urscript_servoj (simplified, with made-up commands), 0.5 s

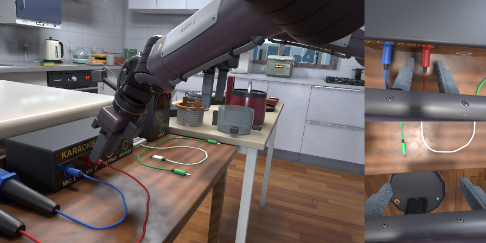R joints -13 2 -16 117 -14 -101 30, 368 -115 185, 4 0 -100, 0 -100 0, 106. L joints 22 12 -51 69 -3 -53 53, 560 51 61, 50 -1 -87, -3 -100 0, 34. Torso joints 865. Base. Camera 196 529 283, 35 -91 -23, -93 -37 7
right: servoj([-0.2275, 0.0302, -0.2822, 2.0355, -0.2450, -1.7689, 0.5203])
right: rq_move(8)
left: servoj([0.3770, 0.2174, -0.8937, 1.2042, -0.0444, -0.9309, 0.9230])
left: rq_move(175)
set_torso([0.865])
set_base([0.000, 0.000, 0.0000])

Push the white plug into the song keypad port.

right: servoj([-0.0620, 0.3426, -0.5559, 1.8253, -0.1094, -1.2862, 0.7676])
right: rq_move(149)
left: servoj([0.1272, 0.4743, -0.6798, 1.6742, -0.1922, -1.0546, 0.9464])
left: rq_move(115)
